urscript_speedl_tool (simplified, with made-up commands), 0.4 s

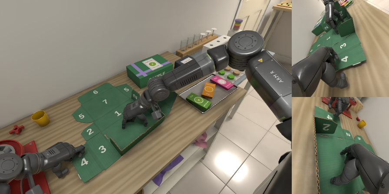R -77 569 400, -2 100 1, -100 -2 -10, 58, tips 15 -5 124, 16 94 127, 6 44 74, -10 40 66, -22 39 60. L -288 565 232, 6 99 8, -59 10 -80, 29, tips 16 -16 107, 16 -77 108, 6 -44 74, -10 -40 66, -22 -39 60. Base. Camera 585, -3 70 71, 100 4 0

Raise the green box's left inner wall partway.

right: speedl(in_tool([0.001, 0.000, 0.000, 0.00, 0.00, 0.00]), a=5)
right: rq_move(96)
right: set_thumb([0.000, 0.000, 0.000])
right: set_index([0.001, 0.003, -0.003])
right: set_middle([0.000, 0.000, 0.000])
right: set_ring([0.000, 0.000, 0.000])
right: set_little([0.000, 0.000, 0.000])
left: speedl(in_tool([0.000, 0.001, 0.000, 0.00, 0.00, 0.00]), a=5)
left: rq_move(178)
left: set_thumb([0.000, 0.000, 0.000])
left: set_index([0.000, 0.000, 0.000])
left: set_middle([0.000, 0.000, 0.000])
left: set_ring([0.000, 0.000, 0.000])
left: set_little([0.000, 0.000, 0.000])
set_base([0.000, 0.000, 0.002])
